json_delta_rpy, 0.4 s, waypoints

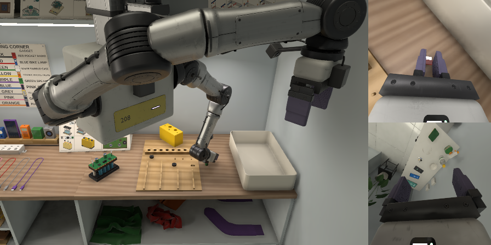R 579 32 723, 0 0 -100, 0 100 0, 94. L -18 573 47, 0 84 -54, 100 0 0, 18. Base. Camera 735 -486 944, -60 64 -47, 72 69 2

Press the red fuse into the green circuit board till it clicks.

{"right": {"position": {"x": -0.1, "y": -0.3, "z": -0.1}}, "left": {"position": {"x": -50.9, "y": -78.5, "z": 61.5}, "rotation": {"roll": -14.3, "pitch": 0.0, "yaw": -13.3}, "grip": 0.00}, "base": {"forward": -0.1, "left": -0.2, "turn_left": 0.0}}
